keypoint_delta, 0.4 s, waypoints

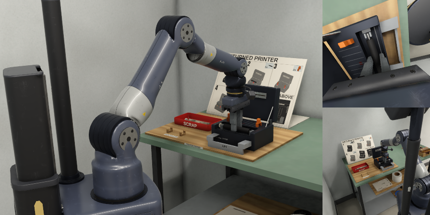R 250 529 1632, 2 100 2, -69 3 -73, 23. Base. Camera 608, -1 26 97, 100 5 0

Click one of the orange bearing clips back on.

R504465488507498509495501523 B500500500
